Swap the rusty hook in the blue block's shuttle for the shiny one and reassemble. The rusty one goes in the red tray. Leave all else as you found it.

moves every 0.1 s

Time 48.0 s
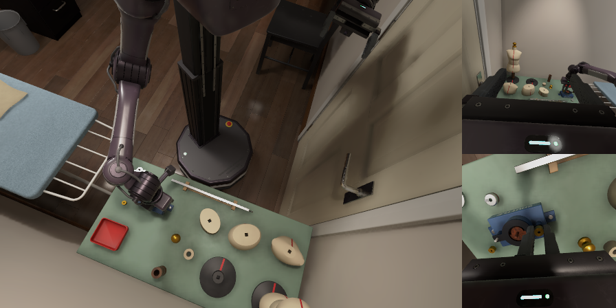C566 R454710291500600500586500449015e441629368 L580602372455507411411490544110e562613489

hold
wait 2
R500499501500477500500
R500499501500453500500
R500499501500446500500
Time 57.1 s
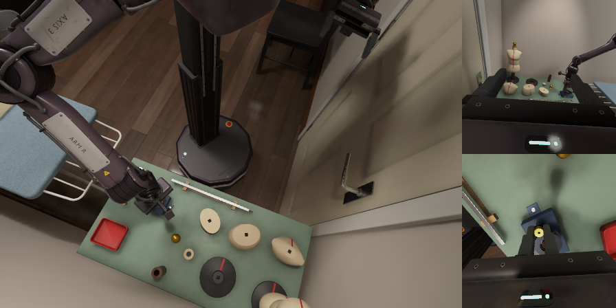C566 R454710291500600500442500419014e412587323 L580602372455507411411490544110e562613489

R500500501500446500500
R500500501500446500500
R500500501500449500510
R499500501500469500509
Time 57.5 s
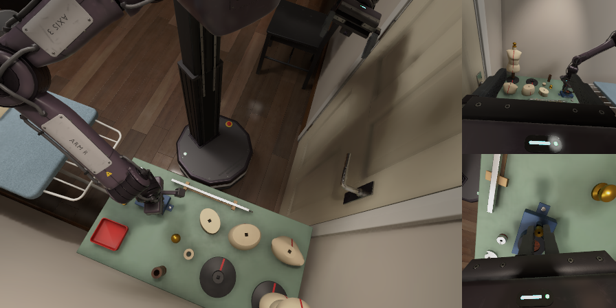C566 R454709291500600500514500401014e413584320 L580602372455508411411490544110e562613489

R499500501500494500500
R500500501500522500500
R501499501500544500500e497507508
R500499501500553500500
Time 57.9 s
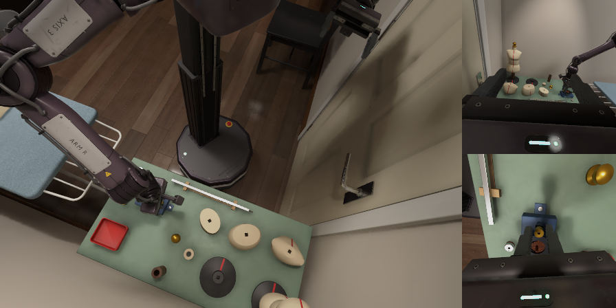C566 R454710291500600500473500404023e413585321 L580602372455508411411490544110e562613489

R499499501500554500500
R500499500499555500500
R500499501500555500500
R501499501500554500500e498511512
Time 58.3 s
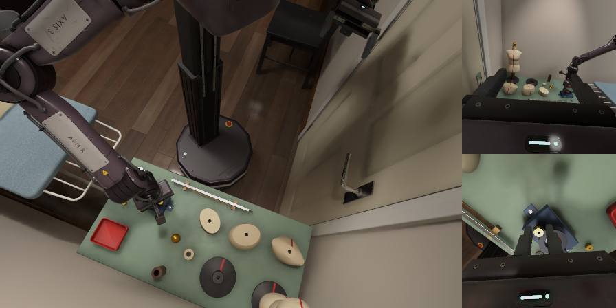C566 R454710291501600500410501456023e411588325 L580602372455508411411490544110e562613489

R500500501500554500500
R500500502500554500500
R500499501500554500500
R500499501500555500500e500517518
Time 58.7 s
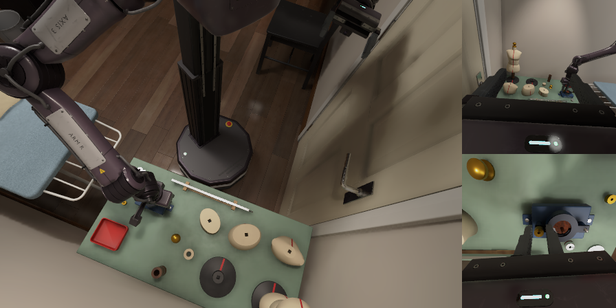C566 R454710291501600500407501536023e410593331 L580602372455508411411490544110e562613489

R500499501500555501500
R500500501500554501500
R500499500500554500500
R500499501500554500500
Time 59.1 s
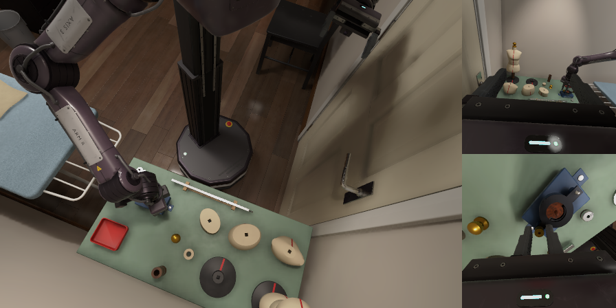C566 R454710291500600500465500594023e411601339 L580602372455508411411490544110e562613489

R500500501500554500500e509522523
R500500501500554500500
R500499501500554500500
R500499501500554500500
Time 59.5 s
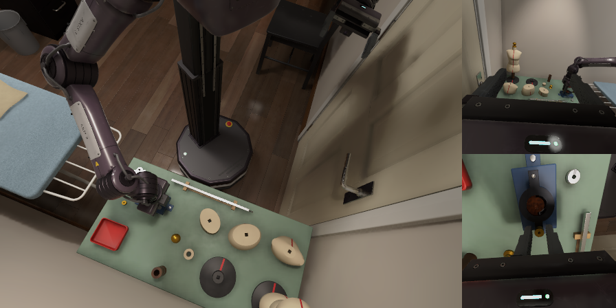C566 R454710291500600500546500589023e415610349 L580602372455508411411490544110e562613489

R500500501500554500500
R500499501500554500500
R500499500500554500500e524521521
R500500501500554500500
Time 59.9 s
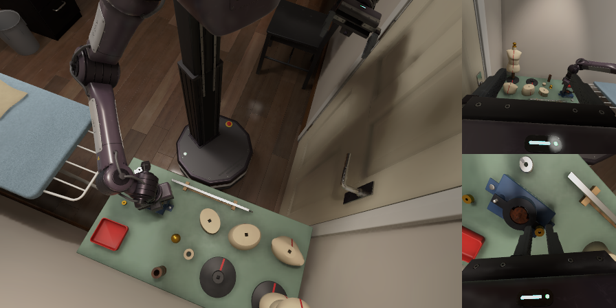C566 R454710291501600500597499526023e424620358 L580602372455508411411490544110e562613489

R500500501500554500500
R500499501500554500500
R500499501500550500486
R500500501500531501500
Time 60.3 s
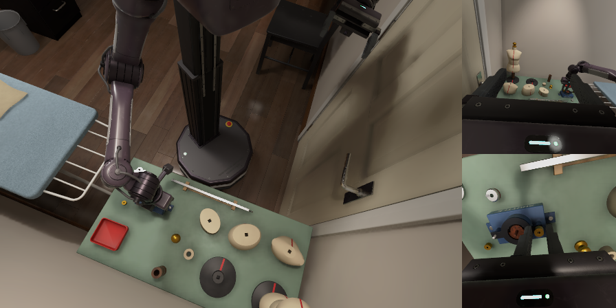C566 R454710291501600500588499452023e436627366 L580602372455508411411490544110e562613489

hold
R499499500499501500500
R499499500
hold
R499499500500500500494
hold
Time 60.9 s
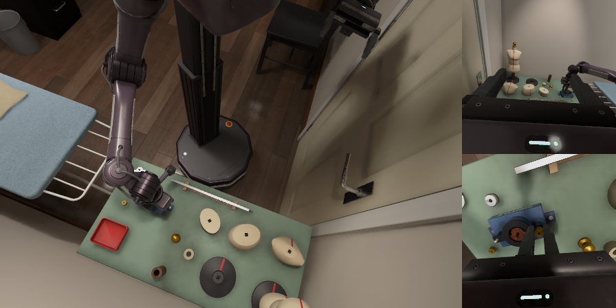C566 R454710291500600500586500449014e438628367 L580602372455507411411490544110e562613489

hold
R499499500500476500500
R499499500500453500500
R499499500500446500500
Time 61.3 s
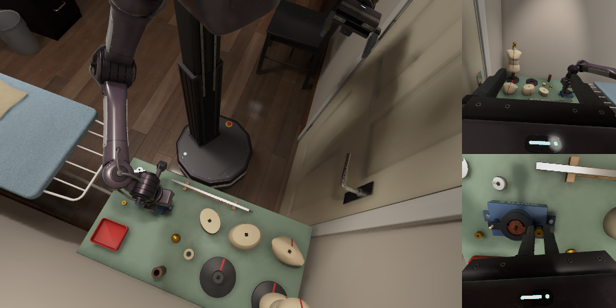C566 R454710291500600500600500491014e432625364 L580602372455507411411490544110e562613489

R499499500500446500500
R500499500500445500500
R500499500499445500500
R500499500499445500500
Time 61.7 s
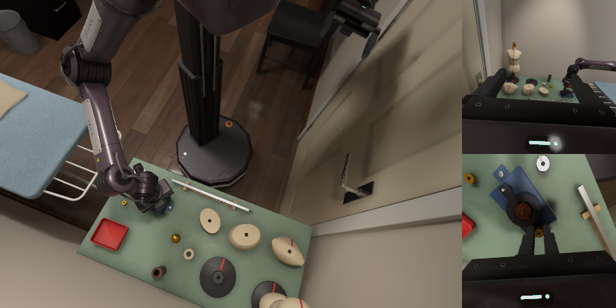C566 R454710291500600500573500568014e420616355 L580602372455507411411490544110e562612489

R500499500500446500500
R500499500500446500500
R500499500500446500500
R500499501499446500500
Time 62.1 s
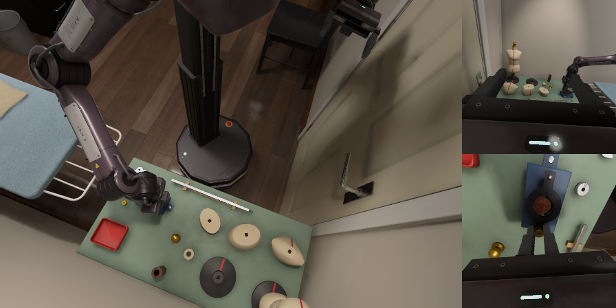C566 R454710291501600500499500600014e413607345 L580602372455507411411490544110e562613489

R500499501499446500500
R500499501500445501500e494482480
R500499501500445501500
R500499501500446500500
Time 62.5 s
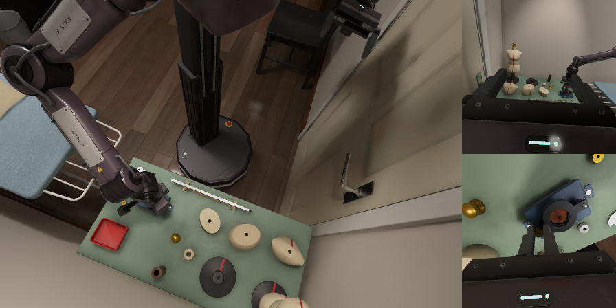C566 R454710291500600500425500566014e411598336 L580602372455508411411490544110e562613489

R500499501500446500500
R500499501500446500500
R500499501500446500500
R500499502500446500500
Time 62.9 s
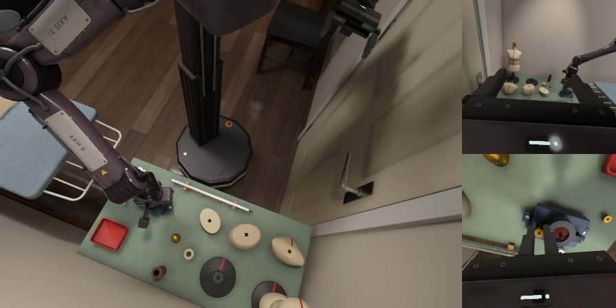C566 R454710291500600500401500489014e411591328 L580602372455508411411490544110e562613489

R500500502500446500500e501490490
R500500502500445500500
R499500502500445500500
R499500501500446500500
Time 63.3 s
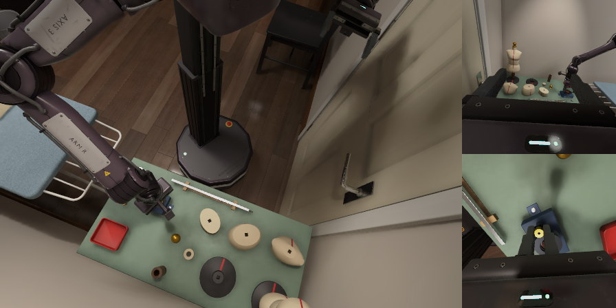C566 R454710291500600500442500419014e412586323 L580602372455507411411490544110e562613489

R499500501500446500500
R499500501500446500500
R499500501500449500510
R499500501500469500509
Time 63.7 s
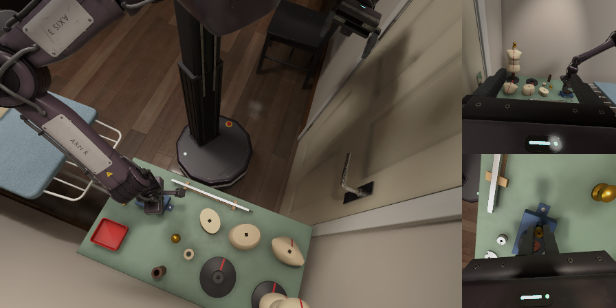C566 R454710291500600500514500401014e413584320 L580602372455507411411490544110e562613489

R499500501500494500500
R499500501500522500500
R500499501500544500500e497505507
R501499501500553500500
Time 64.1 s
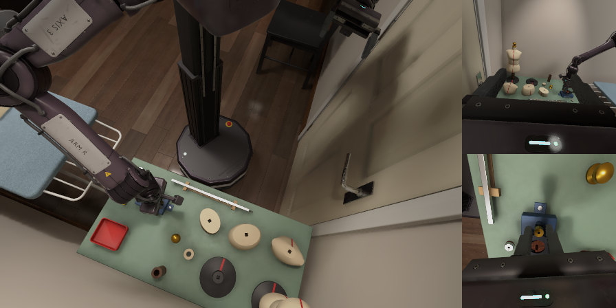C566 R454710291500600500473500404023e413585321 L580602372455508411411490544110e562613489

R500499501500554500500
R501499500499555500500
R501499501500555500500e497509511
R500499501500554500500
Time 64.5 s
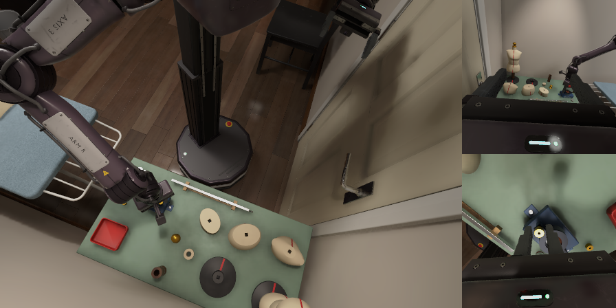C566 R454710291501600500410501456023e411588324 L580602372455508411411490544110e562613489

R499499501500554500500
R500499501500554500500
R500500501500554500500e499515516
R500500501500555500500
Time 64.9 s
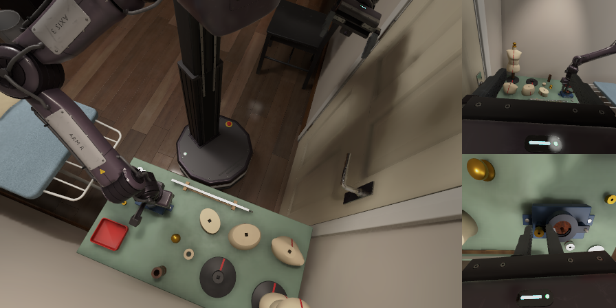C566 R454710291501600500407501537023e410593330 L580602372455508411411490544110e562613489

R500499501500555501500
R500499501500554501500
R500499501500554500500e504520521
R500499501500554500500
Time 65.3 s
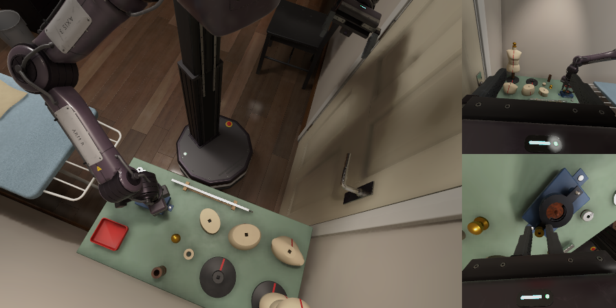C566 R454710291500600500465500594023e411600339 L580602372455508411411490544110e562613489

R500500501500554500500
R500500501500554500500
R500499501500554500500
R500499501500554500500e515522522
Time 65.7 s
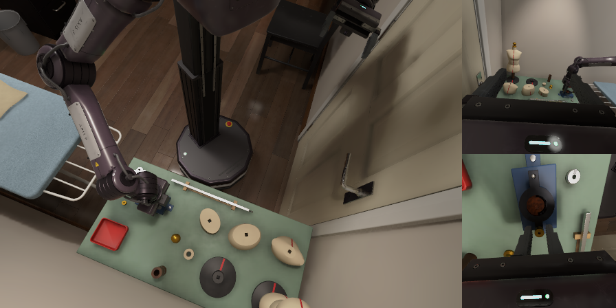C566 R454709291500600500546500589023e415609348 L580602372455508411411490544110e562613489

R500500501500554500500
R500500501500555500500
R500499500500554500500
R500499501500554500500
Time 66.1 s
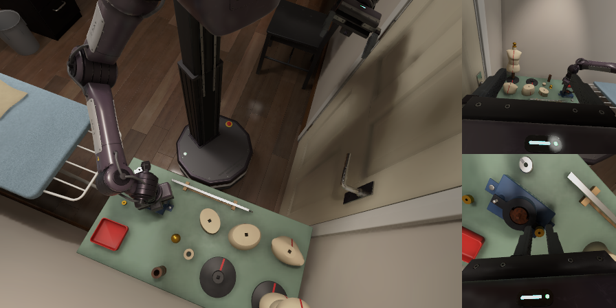C566 R454710291501600500597499526023e423619357 L580602372455508411411490544110e562613489

R500499501500554500500
R500500501500554500500
R500500501500550500486
R500499501500531501500
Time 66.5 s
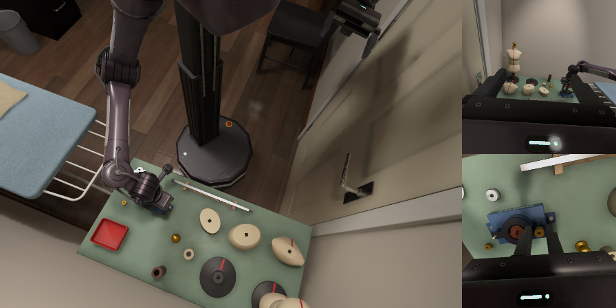C566 R454710291501600500588499452023e434627365 L580602372455508411411490544110e562613489

hold
hold
R499500501
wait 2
R500500500500500499494
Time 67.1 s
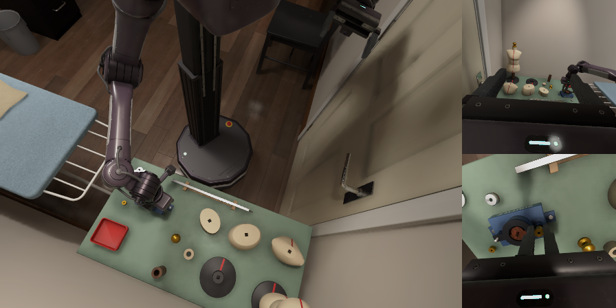C566 R454709291500600500586500449014e436627366 L580602372455507411411490544110e562613489

hold
hold
R500500500499477500500
R500500500499454500500
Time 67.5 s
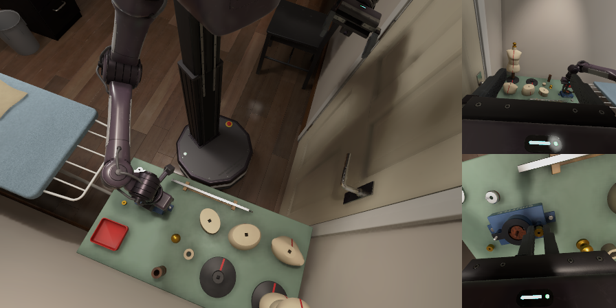C566 R454709291500600500592500461014e434626364 L580602372455507411411490544110e562613489

R499500500500446500500
R499500501500446500500
R500500501500446500500
R500500501500446501500
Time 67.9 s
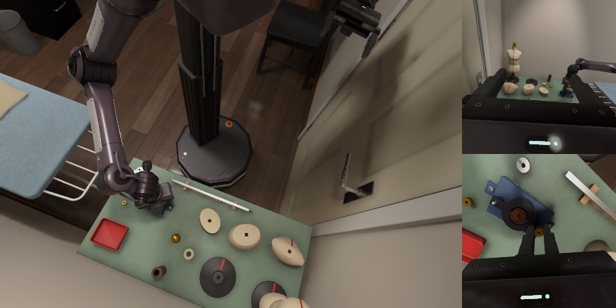C566 R454709291501600500591500542014e421618356 L580602372455507411411490544110e562613489

R500500501500446501500
R500500501500446500500e484481481
R500500501500446500500
R500500501500446500500
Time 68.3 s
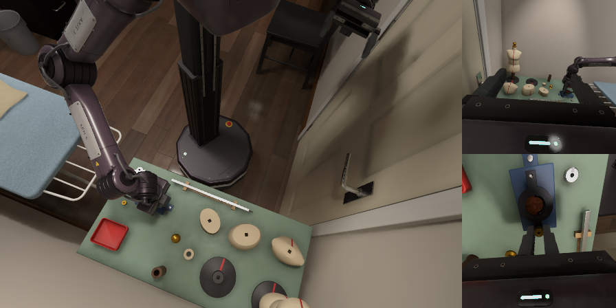C566 R454709291500600500530500595014e414609347 L580602372455507411411490544110e562613489

R500500501500446500500
R500500501500446500500
R499500501500446500500
R500500500500446500500
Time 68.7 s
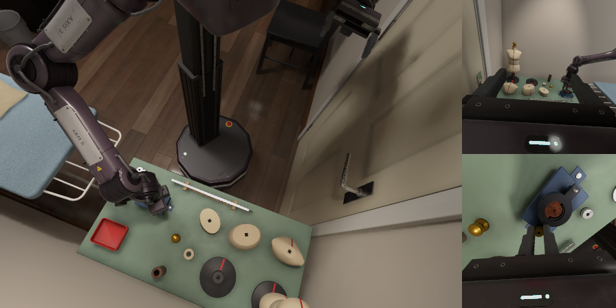C566 R454709291500600500449500586014e411599337 L580602372455507411411490544110e562613489

R500499501499446500500e498484483
R500498501499446500500
R500498500500447500500
R500497500500447500500
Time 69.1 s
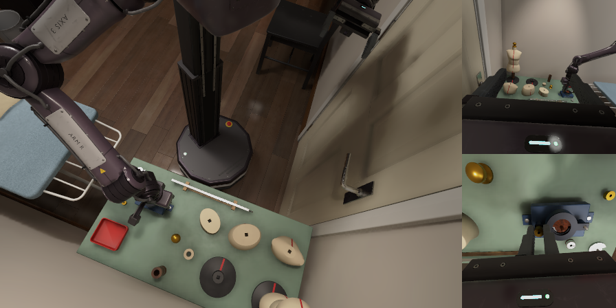C566 R454709291500600500402500521014e410592329 L580602372455508411411490544110e562613489

R500497501500446500500
R500497501500450500500
R500498500499469500500
hold
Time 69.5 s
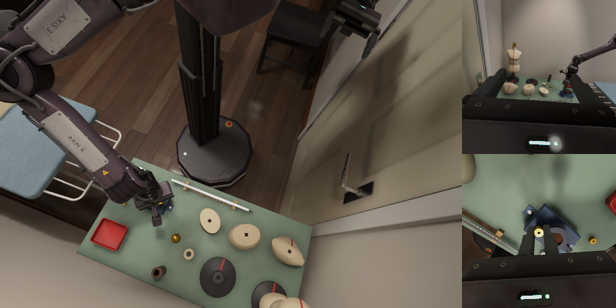C566 R454708291500600500411500455014e411587324 L580602372455508411411490544110e562613489

R500499501500499500500
hold
hold
R500495501
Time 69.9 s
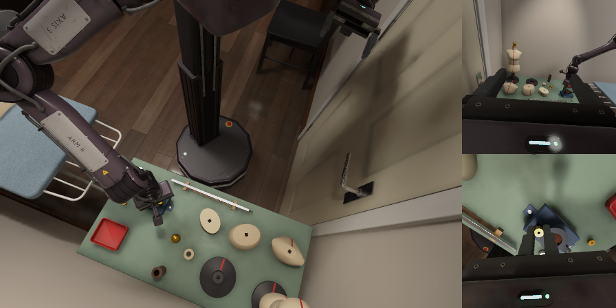C566 R454708291500600500411500454014e411587324 L580602372455508411411490544110e562613489

R501491500
R503490493500502500500
R506492485500504500500
R509498476500506500500
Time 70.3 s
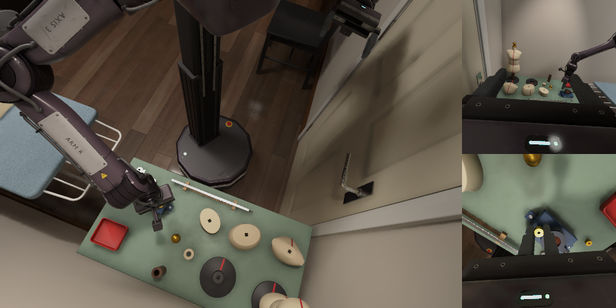C566 R456705286500600500409500458014e412586323 L580602372455508411411490544110e562613489

R511505471500507500500
R510517475500507500500
R507528482500507500500
R504531492499507500500
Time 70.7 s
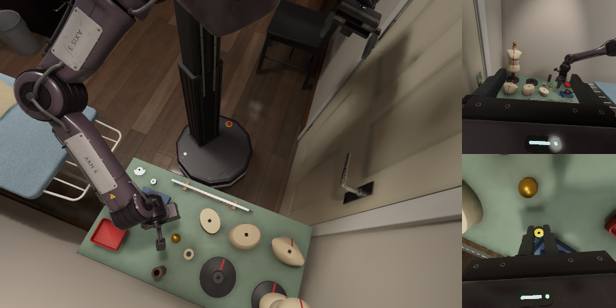C566 R460714276500600501405500469014e420599322 L580602372455508411411490544110e562613489

R502527498499505500500
R500518500
R500509501499501500510
R500503501
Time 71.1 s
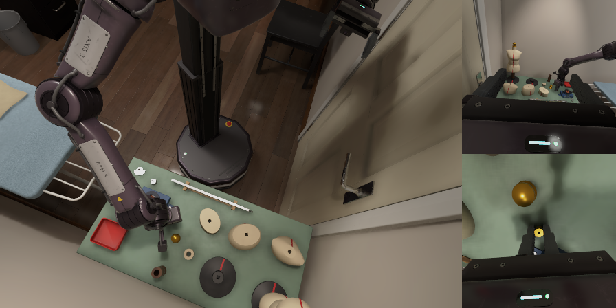C566 R461722276500600500404500472014e425605323 L580602372455508411411490544110e562613489

hold
hold
hold
hold
hold
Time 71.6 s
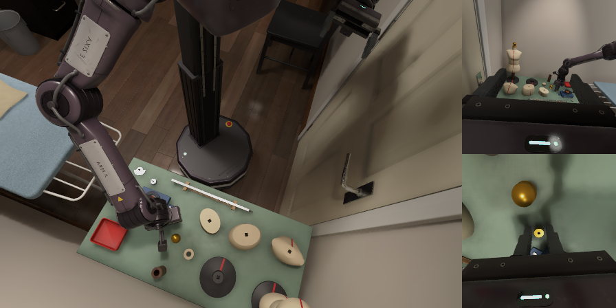C566 R461722276500600500404500472024e425605323 L580602372455508411411490544110e562613489

hold
R500492501499501500540
R500483501498502500540e489492505
R498475500492508499540
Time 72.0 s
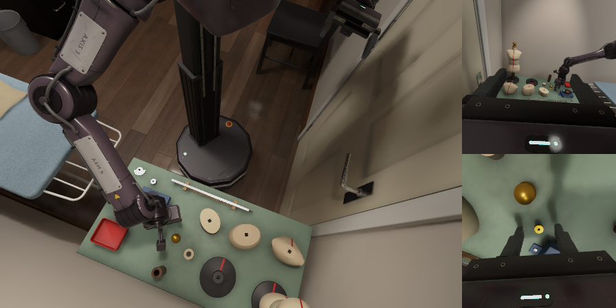C566 R461717275500600496403500475060e423603324 L580602372455508411411490544110e562613489

R495470502486514498540
R490467509481518498540e465450504
R486469517478521499540e472441495
R482479526477522500540
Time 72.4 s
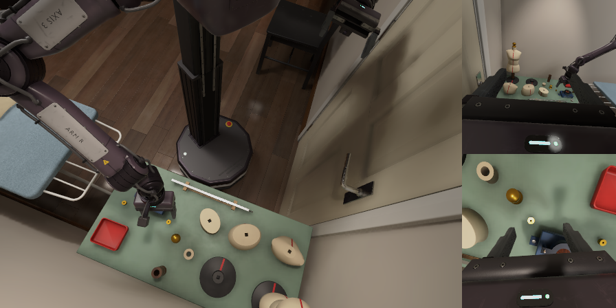C566 R455704280498594467400499504088e409584325 L579602372455507411411490545110e562612489

R478489531477522502529
R476495530480521504500
R477499526483518505500
R483505519488512504500
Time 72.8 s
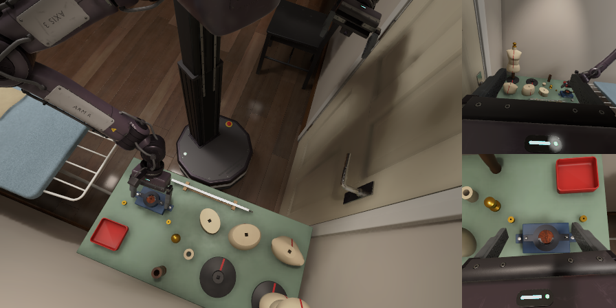C566 R445702292481582446405500533110e406582330 L580602372455507411411490544110e562613489

R491509510493506503500
R496507503
R499502501499501500500
hold
